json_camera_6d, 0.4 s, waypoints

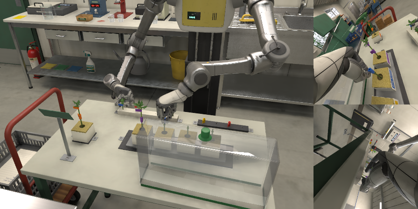R -177 7 1377, -9 64 -76, 99 -1 -12, 10, tips 17 32 122, 18 69 123, 6 47 80, -11 43 71. L 32 64 1063, -7 87 48, 98 -2 18, 0, tips 17 -42 134, 18 -56 136, 7 -48 68, -11 -47 60. Base. Camera 776, -3 -84 -54
{"right": {"position": [-0.177, 0.007, 1.377], "rotation": [0.085, 0.765, 0.638, 0.993, -0.009, -0.121], "gripper": 0.010, "thumb": [0.017, 0.032, 0.122], "index": [0.018, 0.069, 0.123], "middle": [0.006, 0.047, 0.080], "ring": [-0.011, 0.043, 0.071]}, "left": {"position": [0.032, 0.064, 1.063], "rotation": [-0.166, -0.490, 0.856, 0.983, -0.019, 0.180], "gripper": 0.000, "thumb": [0.017, -0.042, 0.134], "index": [0.018, -0.056, 0.136], "middle": [0.007, -0.048, 0.068], "ring": [-0.011, -0.047, 0.060]}, "base": [0.000, 0.000, 0.000]}

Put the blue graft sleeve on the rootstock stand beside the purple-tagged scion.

{"right": {"position": [-0.178, 0.017, 1.363], "rotation": [0.084, 0.764, 0.640, 0.993, -0.007, -0.122], "gripper": 0.009, "thumb": [0.017, 0.032, 0.122], "index": [0.019, 0.068, 0.123], "middle": [0.007, 0.047, 0.080], "ring": [-0.011, 0.044, 0.071]}, "left": {"position": [0.033, 0.072, 1.068], "rotation": [-0.166, -0.489, 0.856, 0.983, -0.018, 0.180], "gripper": 0.000, "thumb": [0.018, -0.052, 0.130], "index": [0.020, -0.044, 0.131], "middle": [0.007, -0.048, 0.068], "ring": [-0.011, -0.047, 0.060]}, "base": [0.000, 0.000, 0.000]}
